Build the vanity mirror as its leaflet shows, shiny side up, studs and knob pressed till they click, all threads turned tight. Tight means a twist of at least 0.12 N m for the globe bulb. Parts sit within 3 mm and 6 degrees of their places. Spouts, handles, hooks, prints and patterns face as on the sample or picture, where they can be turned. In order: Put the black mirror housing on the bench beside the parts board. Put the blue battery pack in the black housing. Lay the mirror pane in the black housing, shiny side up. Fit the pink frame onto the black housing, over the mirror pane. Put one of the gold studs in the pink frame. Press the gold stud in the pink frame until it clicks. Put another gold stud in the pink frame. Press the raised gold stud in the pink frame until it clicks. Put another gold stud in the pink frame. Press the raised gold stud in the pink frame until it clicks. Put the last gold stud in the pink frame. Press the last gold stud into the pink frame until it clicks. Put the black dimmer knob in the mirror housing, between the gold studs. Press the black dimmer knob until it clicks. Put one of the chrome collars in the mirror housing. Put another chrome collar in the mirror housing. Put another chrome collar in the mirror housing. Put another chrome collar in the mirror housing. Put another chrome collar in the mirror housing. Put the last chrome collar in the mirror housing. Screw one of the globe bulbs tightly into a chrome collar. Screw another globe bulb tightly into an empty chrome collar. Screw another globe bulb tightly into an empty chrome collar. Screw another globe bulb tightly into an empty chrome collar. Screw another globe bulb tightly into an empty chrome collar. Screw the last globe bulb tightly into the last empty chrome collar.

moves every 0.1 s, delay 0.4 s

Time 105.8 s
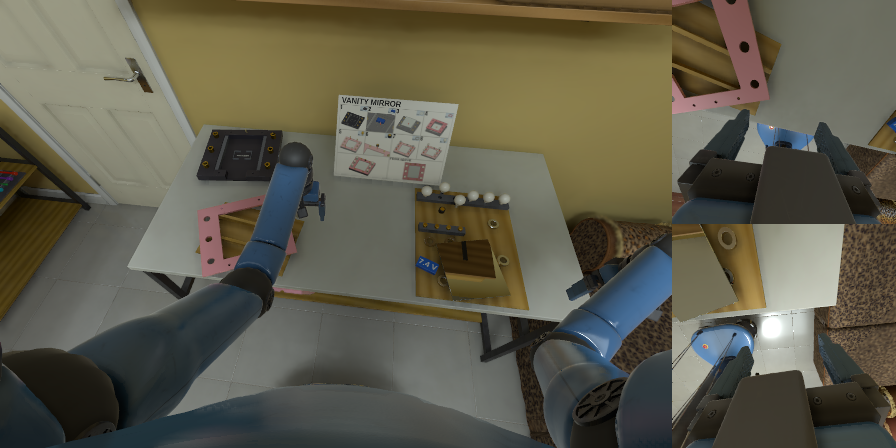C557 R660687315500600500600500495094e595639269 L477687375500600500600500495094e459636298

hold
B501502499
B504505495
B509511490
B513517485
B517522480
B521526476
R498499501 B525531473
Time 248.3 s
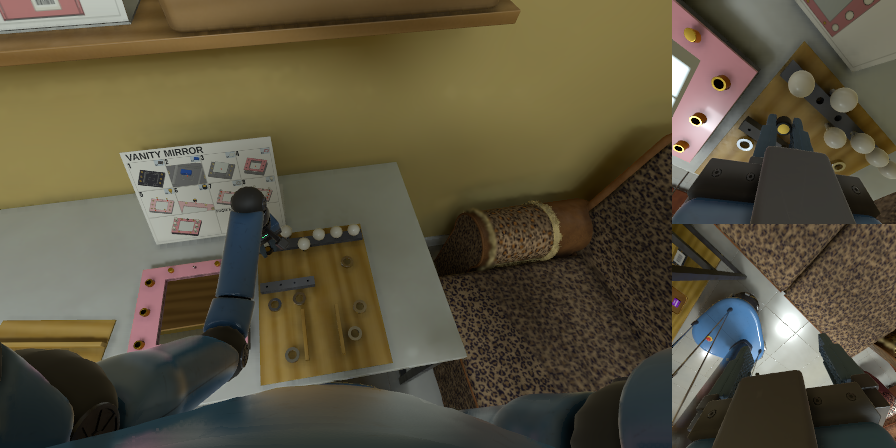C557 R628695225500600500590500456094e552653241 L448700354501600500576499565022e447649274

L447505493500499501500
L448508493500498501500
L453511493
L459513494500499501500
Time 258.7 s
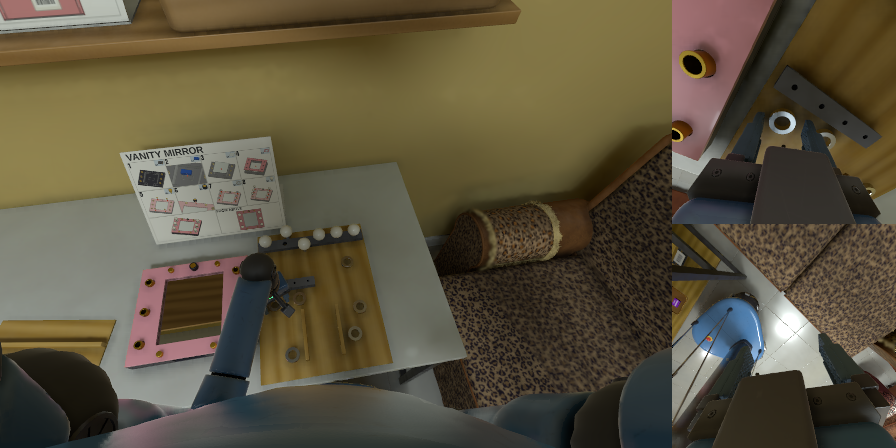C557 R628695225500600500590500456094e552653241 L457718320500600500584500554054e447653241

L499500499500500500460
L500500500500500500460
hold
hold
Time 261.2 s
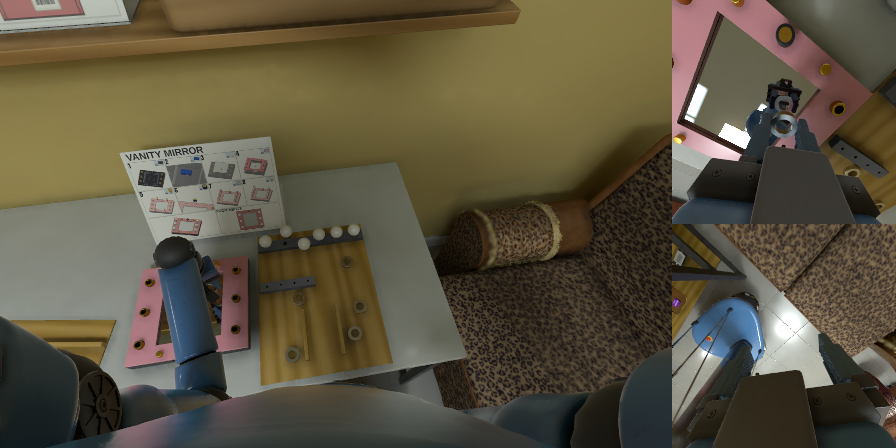C557 R628695225500600500590500456094e552653241 L408703327495600506583501555036e444653252

L450499507502500503500
L454500506502499502500
L466504505
L482509503
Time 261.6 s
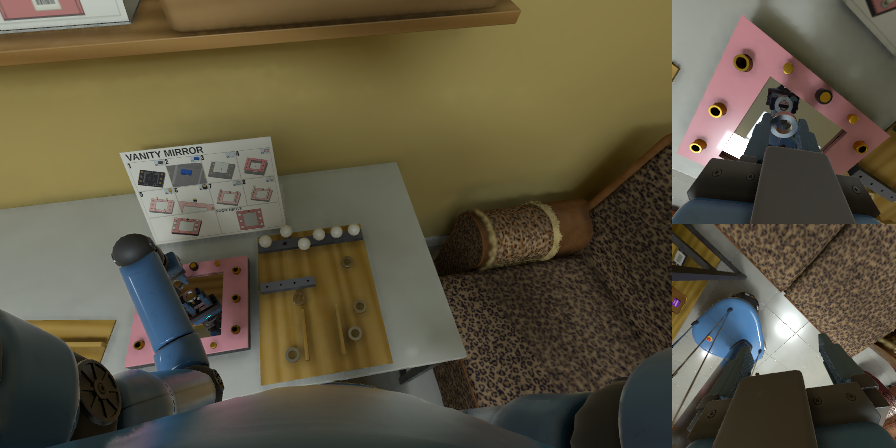C557 R628695225500600500590500456094e552653241 L388703329493599509582501557036e438652259

L494510501500500501500
L499505500
hold
hold
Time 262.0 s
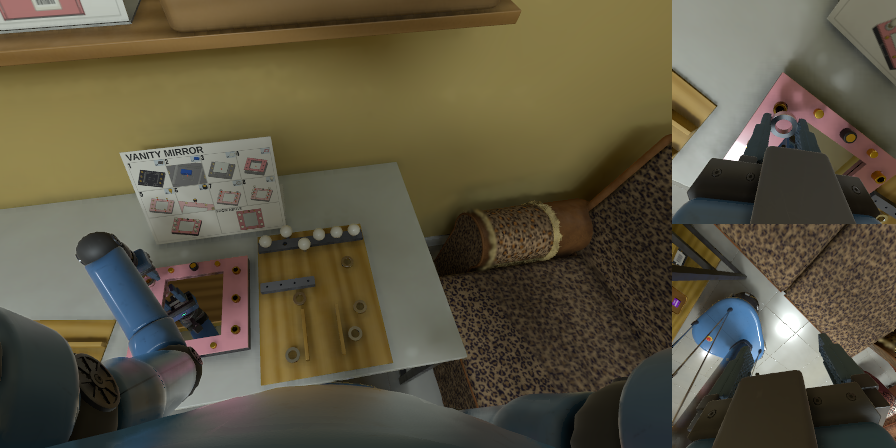C557 R628695225500600500590500456094e552653241 L369703332490599511582502557036e428649266

hold
L500504501
L500507501501500500500
L500506501
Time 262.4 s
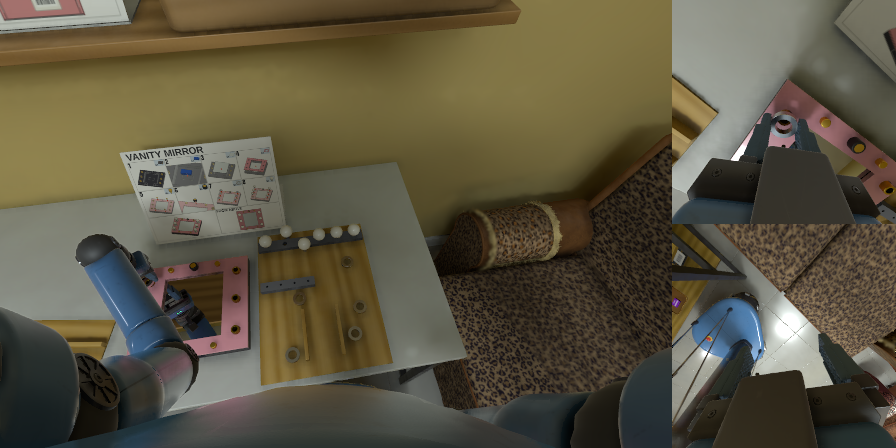C557 R628695225500600500590500456094e552653241 L367706332489599511582502557036e427649267

L500504500
L499501501
L498501502
L498501502
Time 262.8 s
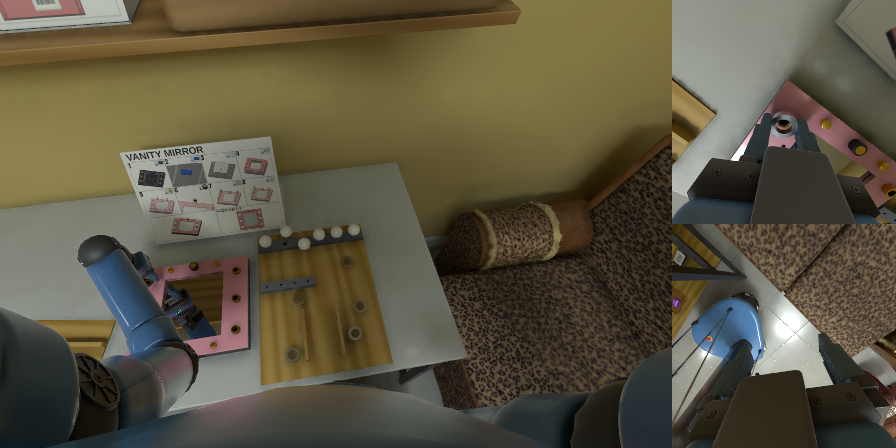C557 R628695225500600500590500456094e552653241 L367708333490599512582502557036e427649267

L498501502499500500500
L498502502497500498500
L499503501495500496500
L499504501494500494500
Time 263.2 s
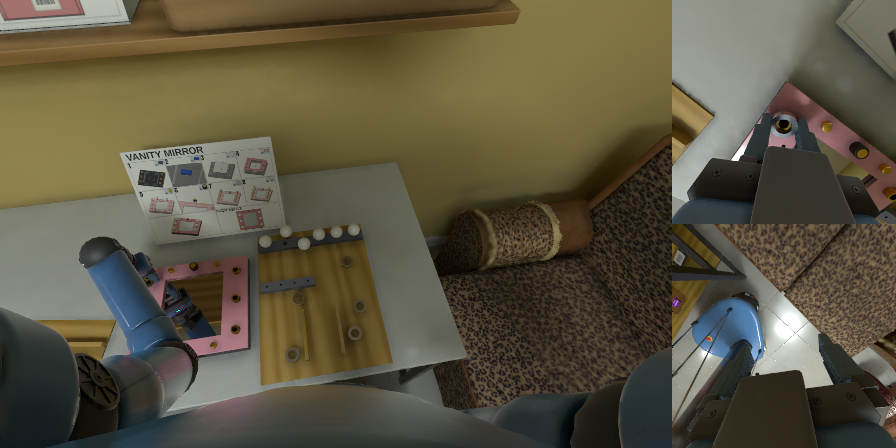C557 R628695225500600500590500456094e552653241 L366709333490599512582502557036e427648268

L500504500493500493500
hold
L500500500499500499500
hold
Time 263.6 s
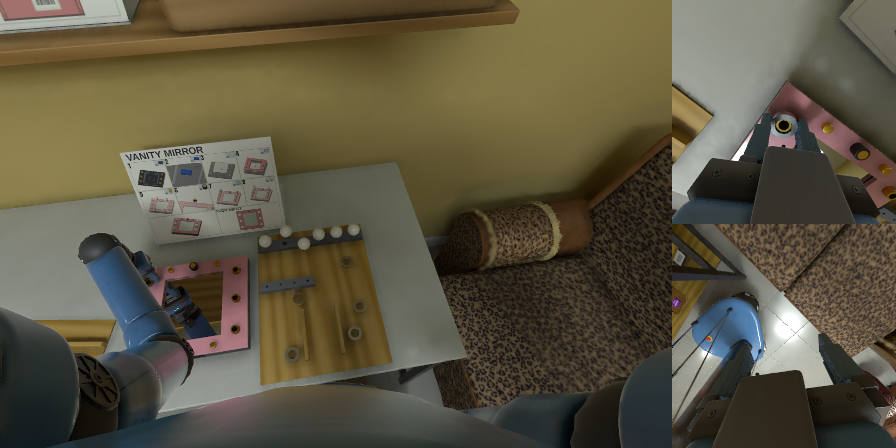C557 R628695225500600500590500456094e552653242 L366710333493600507582502557036e424647271

hold
L500500500500500500514
hold
hold
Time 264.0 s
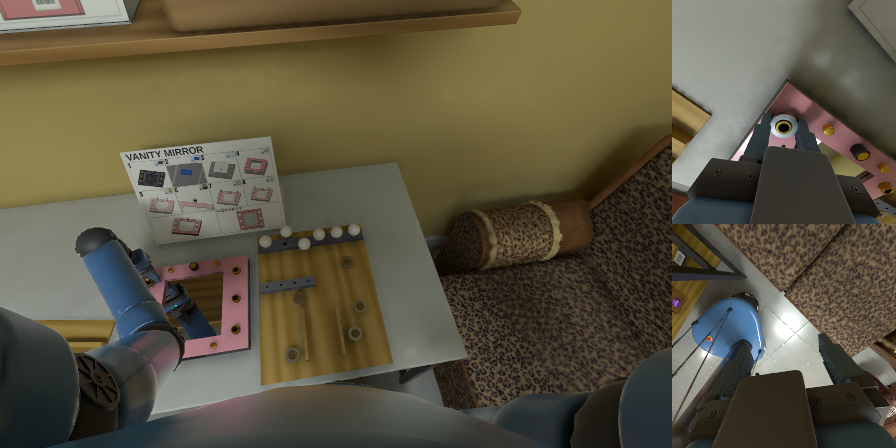C557 R628695225500600500590500456094e552653241 L366711333500600500582500557036e421645274

hold
hold
hold
L500493500
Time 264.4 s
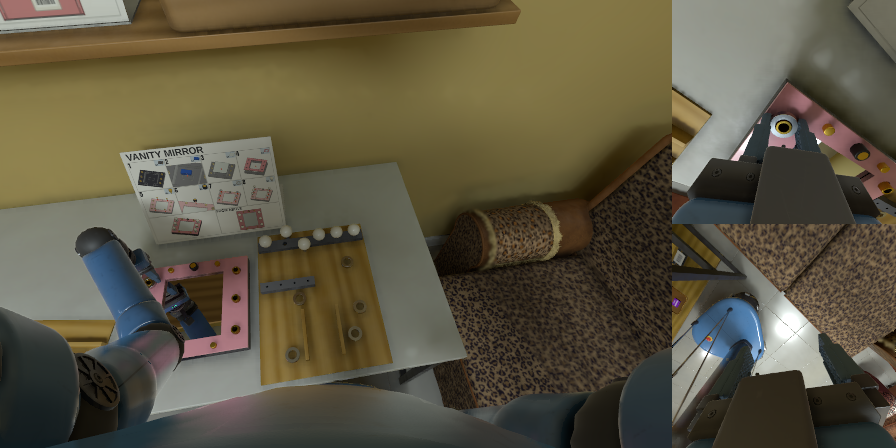C557 R628695225500600500590500456094e552653241 L366711333500600500582500557049e421645274

L501485500500500500504
L508477499
L518473498500501500500
L533483497500502500500
L546497496499503500500
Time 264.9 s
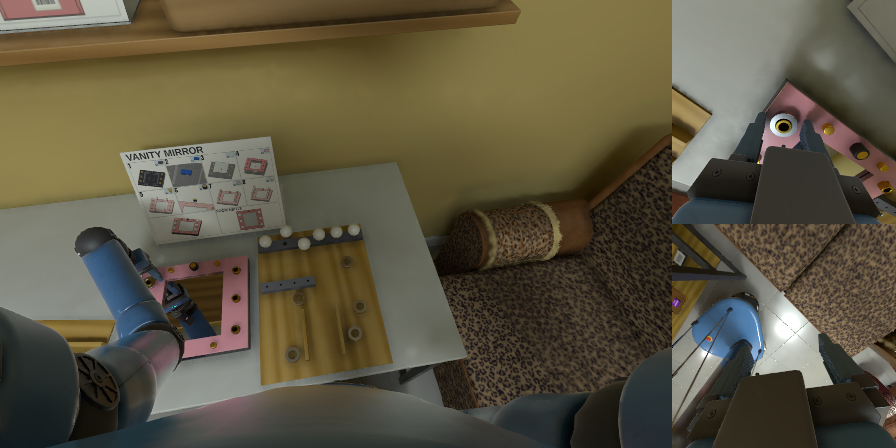C557 R628695225500600500590500456094e552653241 L366709333500600500582500557050e421645274

L552503496499504499500
L553504496500503499500
L552504495500503500500
L551504495500503500500
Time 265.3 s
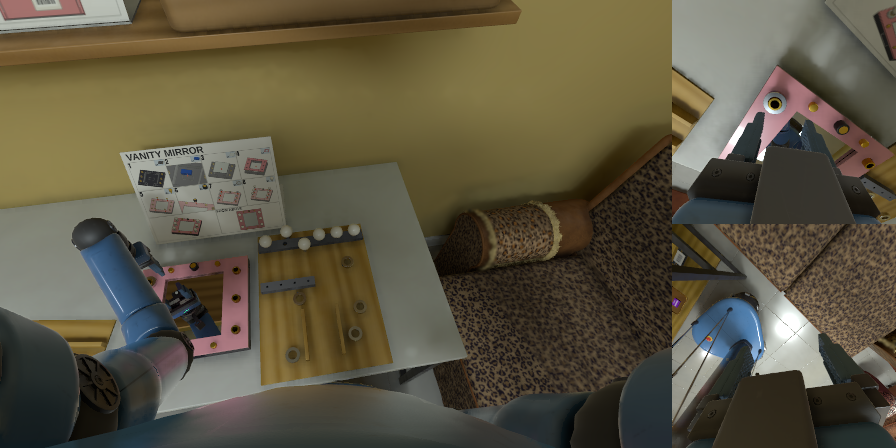C557 R628695225500600500590500456094e552653241 L377701332499600500583500555054e429649269

L552504496500503499500
L552503496500504499500
L552503496500504499500
L552504496500503499500
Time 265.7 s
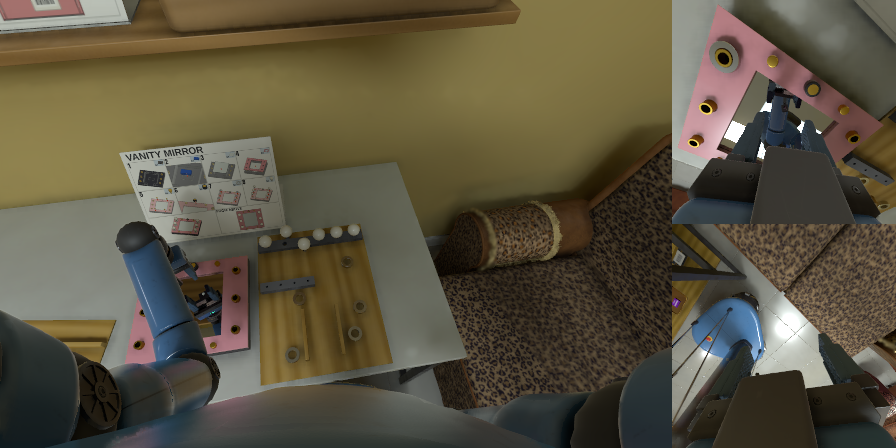C557 R628695225500600500590500456094e552653241 L398702331499600500586501551054e438652262

L552504496500503500500
L552504496500503500500
L552503497500503499500
L552503496500503499500
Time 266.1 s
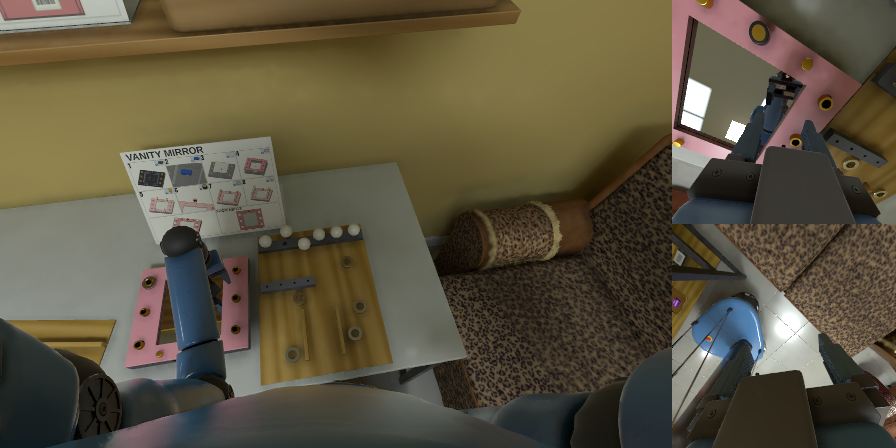C557 R628695225500600500590500456094e552653241 L421703329500600500588500547054e445653253

L552504496500504499500
L551504497500504499500
L548504497500503499500
L542506497500502499500
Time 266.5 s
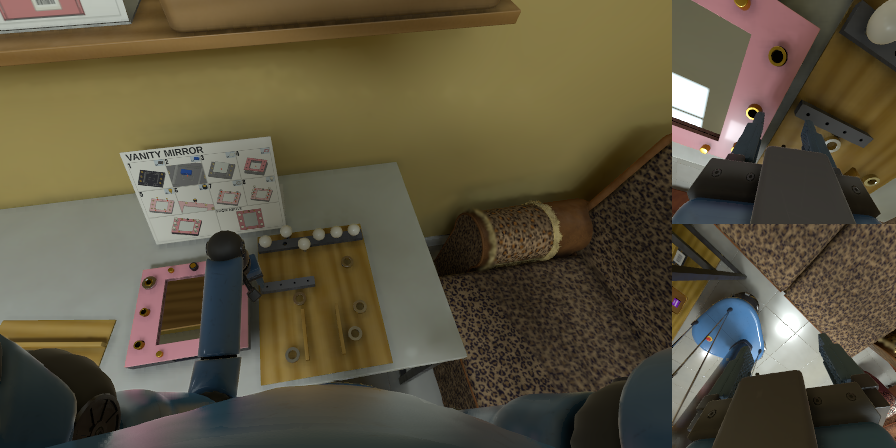C557 R628695225500600500590500456094e552653241 L447705327499600500591501542054e447654247

L528509499
L514511500500501499500
L504507500
L501503500
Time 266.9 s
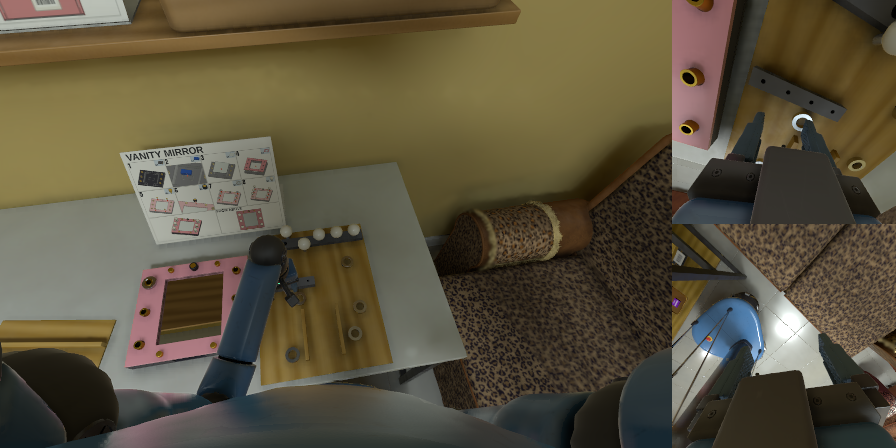C557 R628695225500600500590500456094e552653241 L468707325499600500593501537054e448653248

hold
hold
L500503501
L500508501
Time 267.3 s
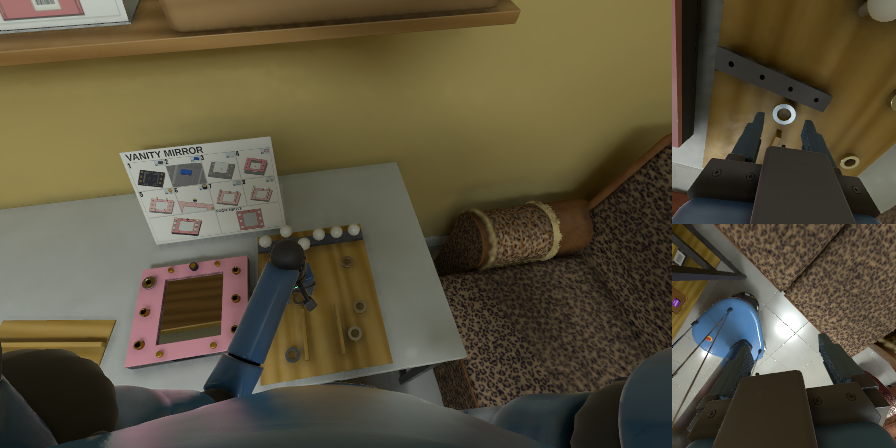C557 R628695225500600500590500456094e552653241 L474711324500600500593500536054e448653249

L500513500
L500517499
L500515500
L500510500
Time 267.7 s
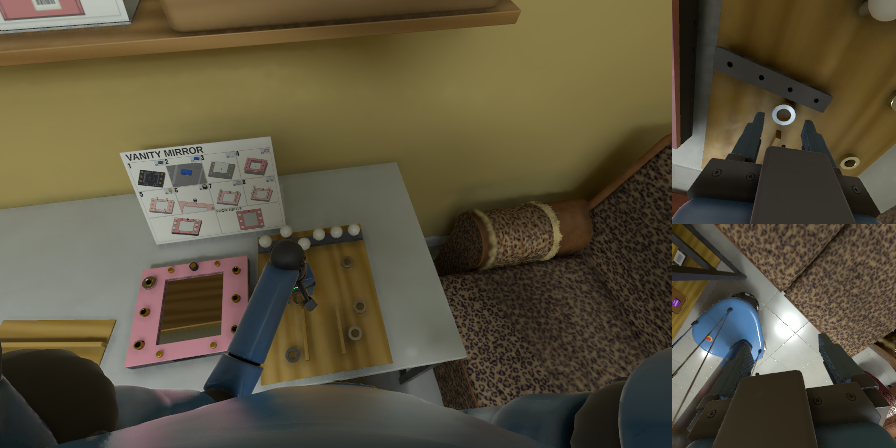C557 R628695225500600500590500456094e552653241 L474711325500600500593500536054e448653249

L500505500
hold
hold
L500499500500500500460
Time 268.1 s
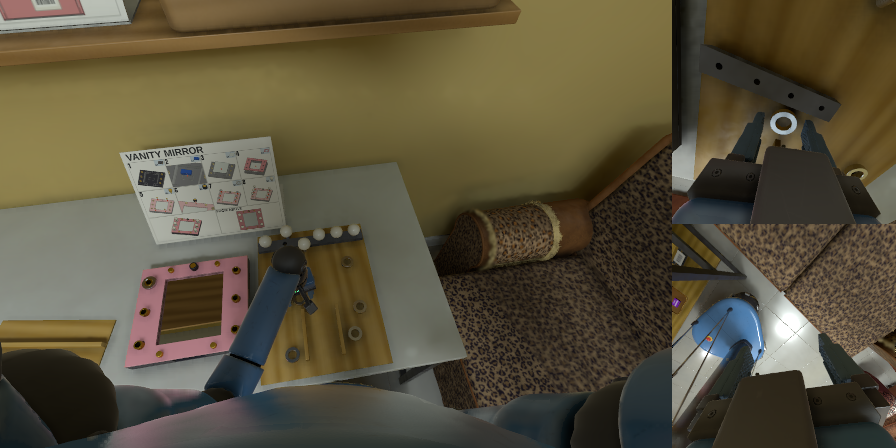C557 R628695225500600500590500456094e552653241 L474718325500600500593500536054e449653249

L500499500500500500460
L500500500500500500460
hold
L500500500500500500460
hold
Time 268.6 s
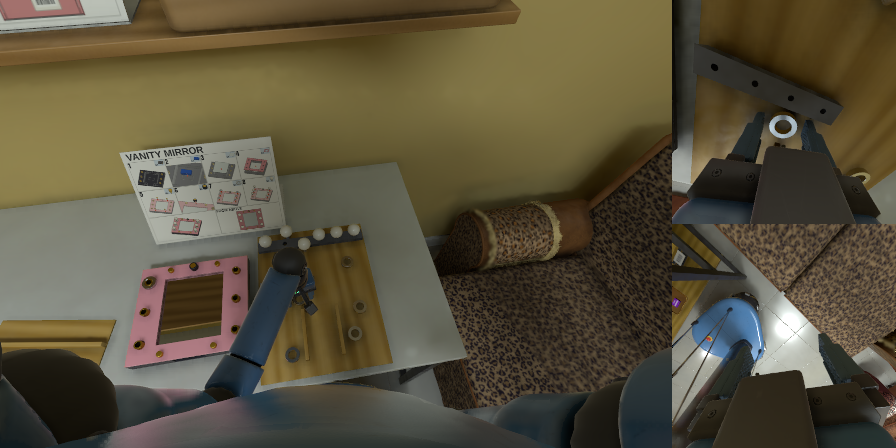C557 R628695225500600500590500456094e552653241 L474719325500600500593500536054e449653249

L500498500
L500492500
L499485500
L498474499
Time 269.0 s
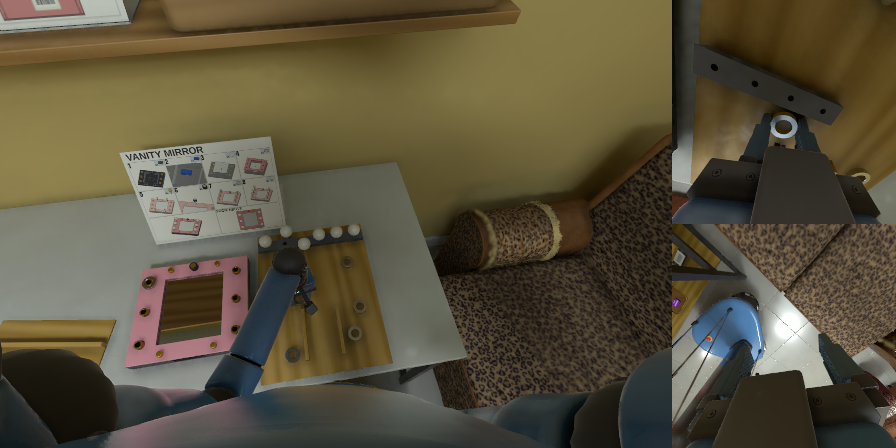C557 R628695225500600500590500456094e552653241 L474719325500600500593500536036e449653249

L494466499
L477473497501499501500
L460485495501499502500
L450493493501499502500
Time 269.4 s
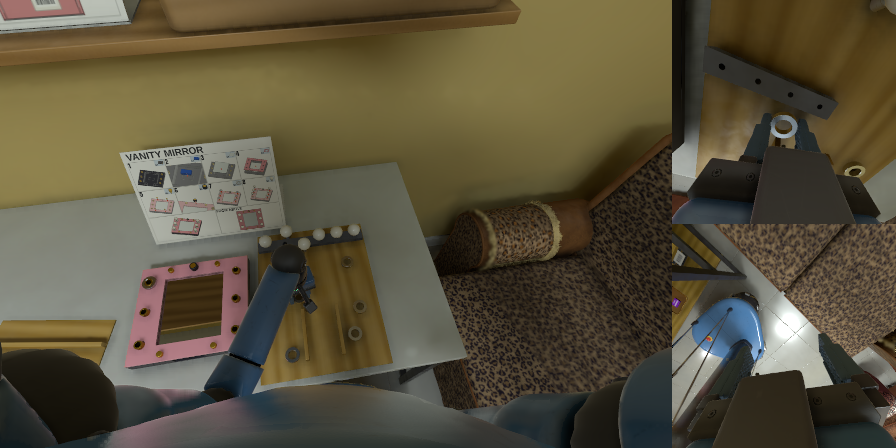C557 R628695225500600500590500456094e552653241 L474712325500600500593500536036e448653249

L447497493502499502500
L447499493502499502500
L447499494501499503500
L447499494501499503500
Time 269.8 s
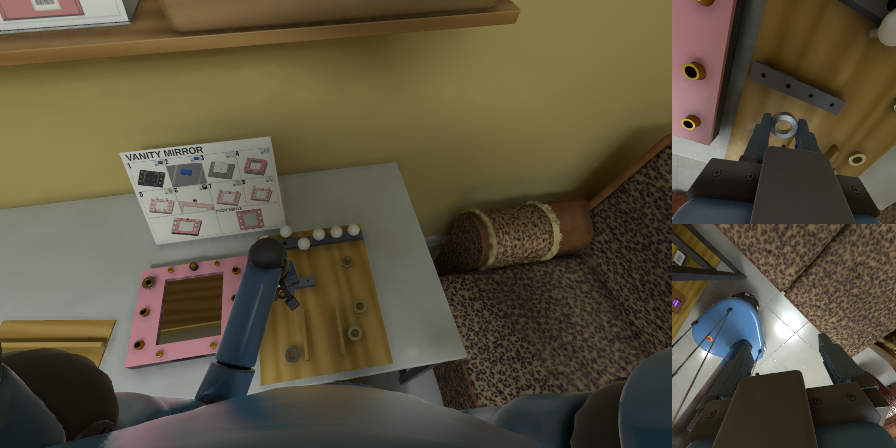C557 R628695225500600500590500456094e552653241 L459704323499600501593500537036e447654243

L447499494502499503500
L447500493502499503500
L447499493501499502500
L446499493501499502500
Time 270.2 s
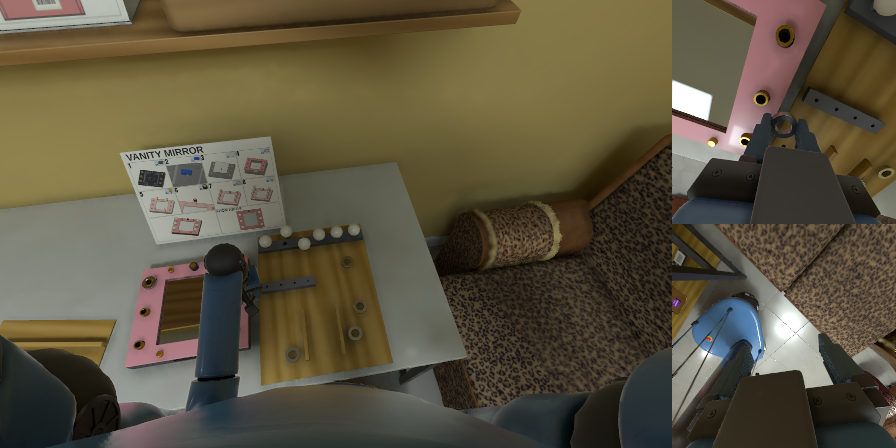C557 R628695225500600500590500456094e552653241 L436703320497600504592502539036e448653239

L446499494502499503500
L446499494502498503500
L447499494501498503500
L447499494501499503500
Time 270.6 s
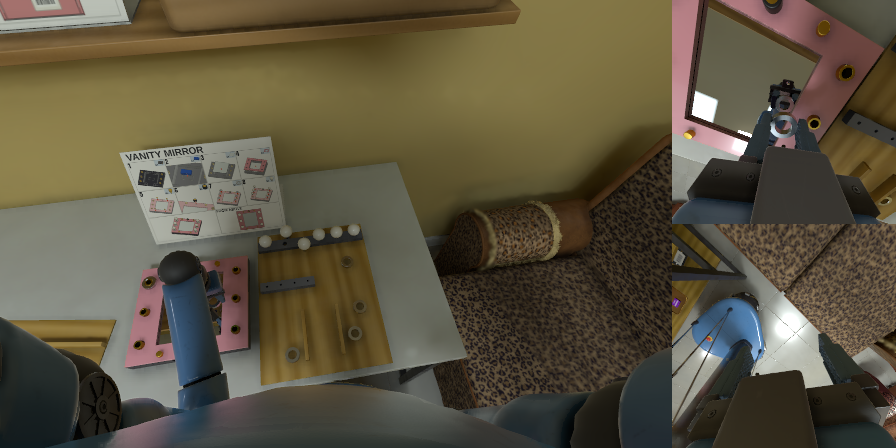C557 R628695225500600500590500456094e552653241 L415703317495600506592503540036e450653240

L447499494501499502500
L450500494501499502500
L456502494501499502500
L472507496
